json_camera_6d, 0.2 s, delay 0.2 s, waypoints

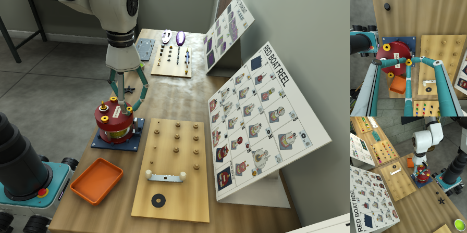R -137 -23 628, -6 73 68, 83 42 -38, 15, tips 0 -14 199, 12 8 199, -12 7 199. Base. Camera 530, 6 -73 -68
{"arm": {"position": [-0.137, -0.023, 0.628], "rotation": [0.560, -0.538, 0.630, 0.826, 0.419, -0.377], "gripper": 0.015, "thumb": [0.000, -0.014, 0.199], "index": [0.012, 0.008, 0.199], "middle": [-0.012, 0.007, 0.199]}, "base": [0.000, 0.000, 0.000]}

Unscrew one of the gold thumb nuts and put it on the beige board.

{"arm": {"position": [-0.137, -0.023, 0.628], "rotation": [-0.495, -0.615, 0.614, 0.867, -0.297, 0.401], "gripper": 0.000, "thumb": [0.000, -0.008, 0.197], "index": [0.002, 0.000, 0.196], "middle": [-0.002, 0.002, 0.196]}, "base": [0.000, 0.000, 0.000]}
